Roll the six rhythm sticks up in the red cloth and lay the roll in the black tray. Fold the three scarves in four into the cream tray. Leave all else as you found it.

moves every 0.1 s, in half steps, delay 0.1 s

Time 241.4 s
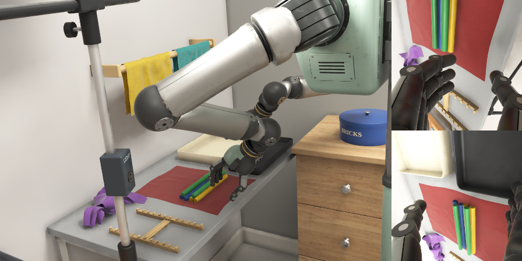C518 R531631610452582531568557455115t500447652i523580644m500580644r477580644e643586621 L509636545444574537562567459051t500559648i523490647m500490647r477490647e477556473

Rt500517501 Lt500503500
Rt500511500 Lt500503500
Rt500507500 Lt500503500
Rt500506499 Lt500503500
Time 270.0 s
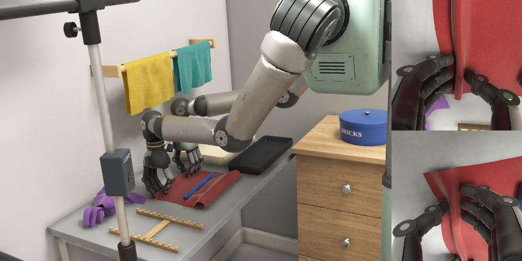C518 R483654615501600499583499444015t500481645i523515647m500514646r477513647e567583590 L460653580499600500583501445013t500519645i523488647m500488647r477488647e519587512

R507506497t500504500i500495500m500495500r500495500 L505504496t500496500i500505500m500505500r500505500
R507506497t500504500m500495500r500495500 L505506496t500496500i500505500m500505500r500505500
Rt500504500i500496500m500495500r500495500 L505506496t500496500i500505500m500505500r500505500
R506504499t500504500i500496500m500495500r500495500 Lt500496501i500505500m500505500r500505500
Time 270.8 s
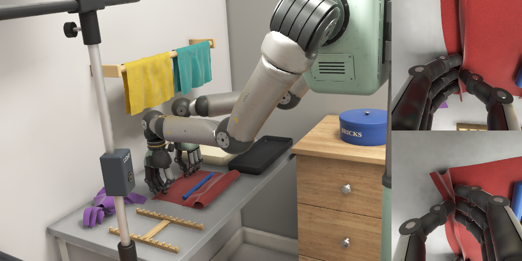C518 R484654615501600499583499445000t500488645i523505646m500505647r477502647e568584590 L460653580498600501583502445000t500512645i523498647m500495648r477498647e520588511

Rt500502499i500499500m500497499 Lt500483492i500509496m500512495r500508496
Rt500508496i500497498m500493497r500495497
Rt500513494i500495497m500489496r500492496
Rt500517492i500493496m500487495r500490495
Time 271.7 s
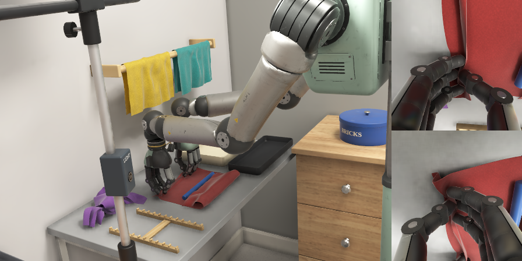C518 R483654615501600499583499445000t500490645i523496643m500506647r477498646e568584589 L460653580498600501583502445000t500511645i523502645m500495647r477506643e520588511

R508494496 L505496496500500497500
R509484494502500501500r500494497 L508486496
R509472494503500502500 L511474495
R512466494503500502500 L512468494
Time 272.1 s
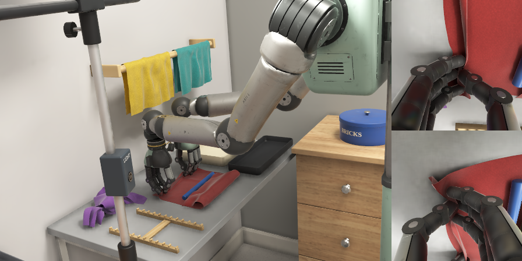C518 R484652614501600499583499445000t500491645i523496643m500507648r477497645e569586588 L461652580500600500583501445000t500511645i523502645m500494648r477506643e521588511

R515466493 L513468492500500503500
R515470493500500503500 L513470492
R513472492502500504500 L512472489500500503500
R514470490 L514472490
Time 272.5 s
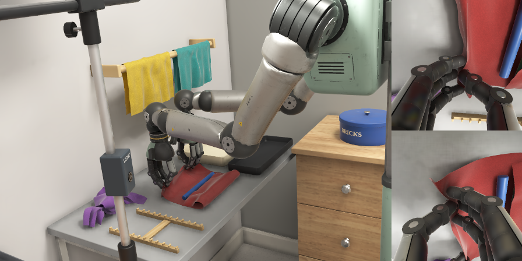C518 R487645612498600501584502445000t500491645i523496643m500507648r477497645e574589585 L464644579498600501583502445000t500511645i523502645m500494648r477506642e524591509

R517472490502500501500 L515472489502500501500
R517472490 L515470489503500502500
R517474490502502501500 L518474488
R520474489502502504500 L519476487500500503500
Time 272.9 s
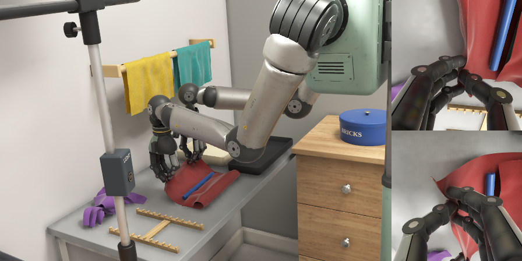C518 R489640610497600502584504445000t500491645i523496643m500507648r477497645e576591583 L466639577497600503583504445000t500511645i523502645m500494648r477506642e527593507

R524478487 L520478485500500503500
R525480486502500501500 L522478483500500503500
R522480486502500501500 L523480485500500503500
R524482487503500502500 L523484485
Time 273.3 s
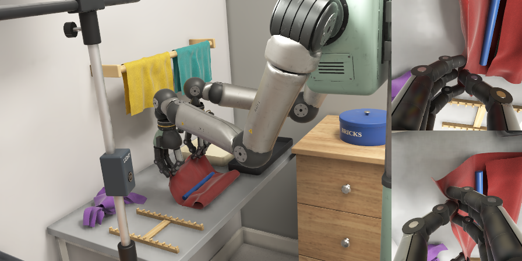C518 R493635607495600503583506445000t500491645i523496643m500507648r477497645e580594580 L471634574495600503583506445000t500511645i523502645m500494648r477506642e530595504

R525484486e525512496 L524486483502500501500
R528486485500500503500e527512497 L525486481503500502500
R528488485 L525488481
R529492484502500501500 L527490482500502503500
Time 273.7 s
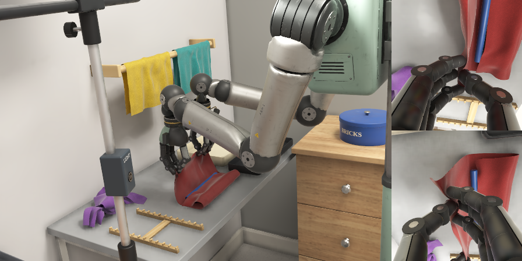C518 R499631603493600505583509445000t500491645i523496643m500507648r477497645e587597577 L476631570493600505583509445000t500511645i523502645m500494648r477506642e536598499

R527494482 L528494481
R529498484502500501500 L528498481
R529500484 L525498481502500501500
R529502484500502503500 L528500481
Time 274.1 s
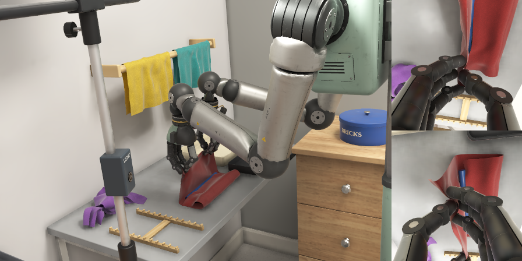C518 R505630600492599506583510445000t500491645i523496643m500507648r477497645e593600574 L482630566491599506583510445000t500511645i523502645m500494648r477506642e540601495

R529502484 L528502481500500503500
R528504485503500502500 L527506480502500504500
R526506484503500502500 L525506481
R524506487 L520504485500500503500
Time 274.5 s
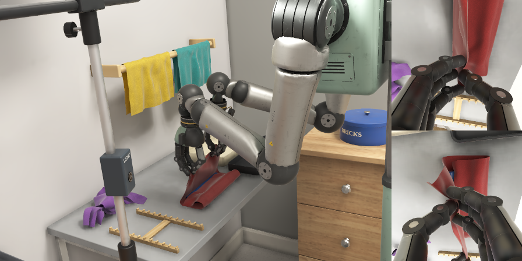C518 R511631596490599507583513445000t500491645i523496643m500507648r477497645e600602573 L488630562489599507583513445000t500511645i523502645m500494648r477506642e544603489

R519504491 L515504489
L510502492
R503500500
hold
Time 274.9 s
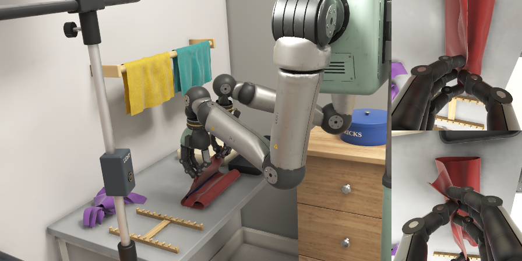C518 R513631594489599507583513445000t500491645i523496643m500507648r477497645e602603572 L491631561488599507583514446000t500511645i523502645m500494648r477506642e545603486

hold
R502500501502500501500
hold
hold
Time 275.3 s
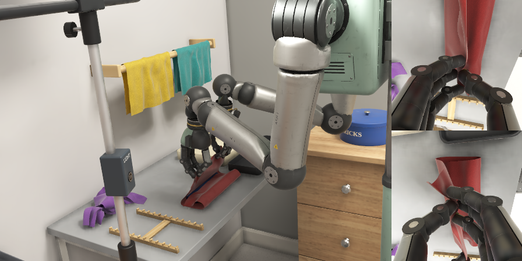C518 R513631594489599508583513445000t500491645i523496643m500507648r477497645e602603572 L491631561488599507583514446000t500511645i523502645m500494648r477506642e545603486

hold
R506502499 L502502497
R510504497 L506504495
R512506494500500503500 L511508491502502501500
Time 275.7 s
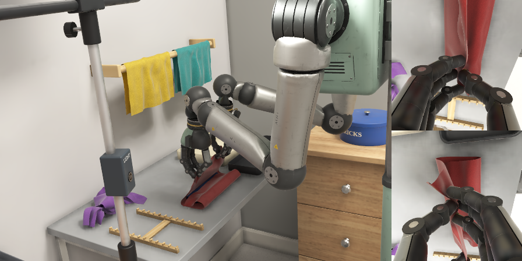C518 R514632594489599508583514446000t500491645i523496643m500507648r477497645e603603572 L491631560488599507583514446000t500511645i523502645m500494648r477506642e546603486

R516510492 L515510489
R517510490 L518510488
R517512490502502501500 L518510488502500501500
R516512492 L515512489
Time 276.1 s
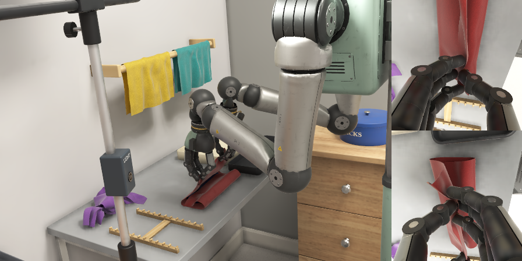C518 R517633592488599508583515446000t500491645i523496643m500507648r477497645e607604571 L494633559488599508582514445000t500511645i523502645m500494648r477506642e548604483

R516512492500500503500 L515514489
R516514492500500503500 L514514490500502503500
R513516492 L514514490
R513518492502500501500 L514516490502500501500
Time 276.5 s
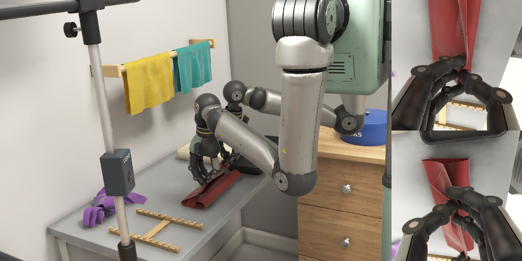C518 R520636590486599509582516446000t500491645i523496643m500507648r477497645e612604571 L497636557487599509582516445000t500511645i523502645m500494648r477506642e550604478

R512518494 L510518492
R512518494 L510518492502500501500
R512518494500500503500 L510518492
R512518494 L510520492
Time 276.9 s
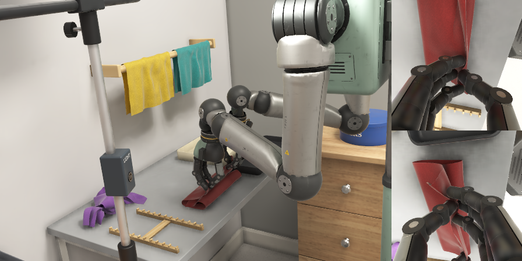C518 R522641588485598510582517446000t500491645i523496643m500507648r477497645e617605573 L500640555486599510582517445000t500511645i523502645m500494648r477506642e552605473

R511516495 L510518492
R508514496 L509514494
R507512497 L506512495
hold
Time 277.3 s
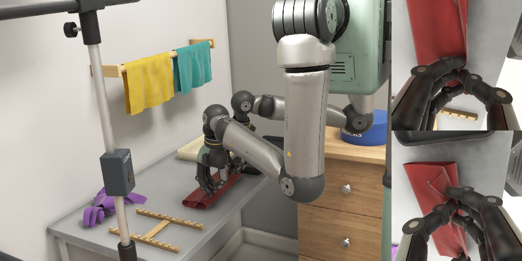C518 R524644587485598510582518446000t500491645i523496643m500507648r477497645e620605574 L502644554486599510582517445000t500511645i523502645m500494648r477506642e552605470

hold
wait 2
R503500500500502500500 L501500498
R504502498 L502502497
R505502496 L505504496499500502500
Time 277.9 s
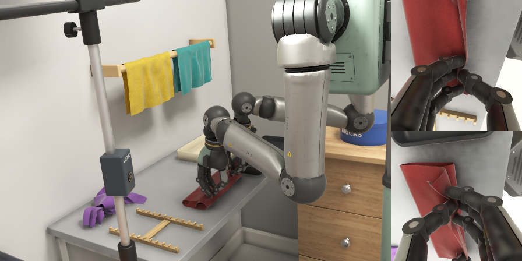C518 R524645587485598510582518446000t500491645i523496643m500507648r477497645e620605574 L502645553486599510582517445000t500511645i523502645m500494648r477506642e552605470

R506502495 L506504495
R506502495 L506504495
R506504495500500497500 L507504497
L505504496
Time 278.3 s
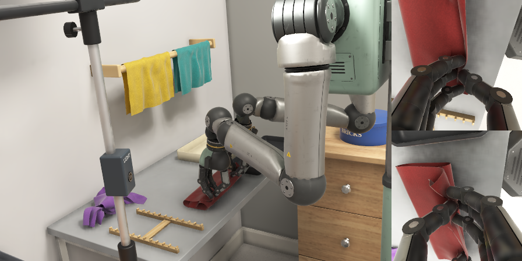C518 R525646585485598510582518445000t500491645i523496643m500507648r477497645e621605574 L503646553485598510582517445000t500511645i523502645m500494648r477506642e552605468

R504502498
L502500497
hold
hold
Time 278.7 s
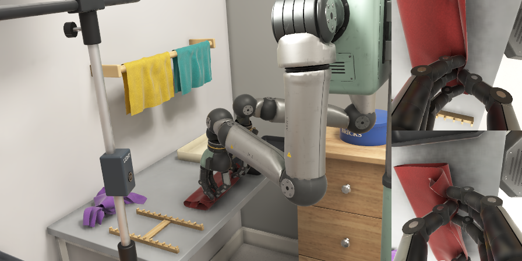C518 R526646585486599510582517445000t500491645i523496643m500507648r477496645e621605574 L504646552485598510582517445000t500511645i523502645m500494648r477506642e552604468

hold
Rm500486494 Li500504498r500500501
Rt500508495i500506501m500493496r500503499 Lt500491495i500497499m500506496r500493502
Rt500495499i500516503m500505498r500514501 Lt500504498i500486501m500493498r500481503
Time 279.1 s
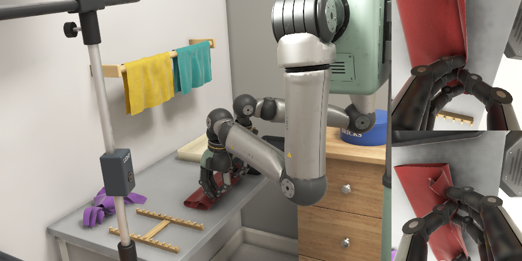C518 R526646585486599510582517445000t500491645i523497643m500507648r477497645e621605574 L504646552485598509582517445000t500510645i523501645m500494648r477505643e552604468

Rt500486500i500522503m500512498r500518501 Lt500512500i500484501m500485499r500477503
Rt500484501i500516502m500515499r500521502 Lt500515501i500480502m500484500r500483502
Rt500488501i500514501m500512500r500515501 Lt500511501m500488500r500486501
Lt500506501m500495500
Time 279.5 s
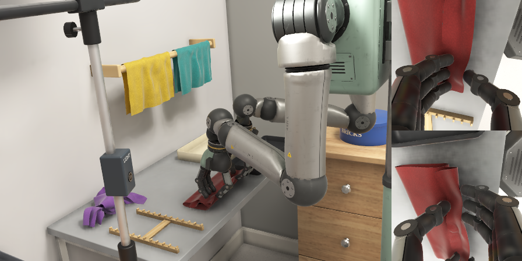C518 R526646585486599510582517445021t500480645i523516646m500519646r477516646e621605574 L504646552486598509582517445021t500520644i523484646m500481646r477485646e552604468

Rm500502500 Lm500497500
Ri500502500 Lt500501500m500499500
hold
hold
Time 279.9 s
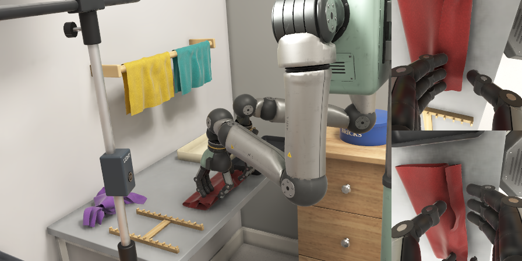C518 R526646585486599510582517445028t500476645i523522646m500522646r477521646e621605574 L504646552486598509582517445028t500524645i523479647m500478646r477478646e552604468

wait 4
L499498502
L495498504
R500500500 L491498506
L490496508
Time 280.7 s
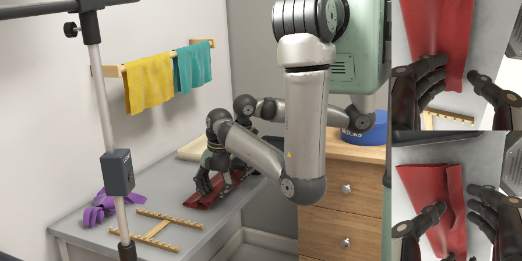C518 R526646585486599510582517445028t500476645i523522646m500522646r477522646e621605574 L503646553486598509582517445028t500524645i523479647m500478646r477478646e552605468

R502500501500500503500 L493498507
R503502500 L498502503
R505502496 L505504496
R505500496 L511502491
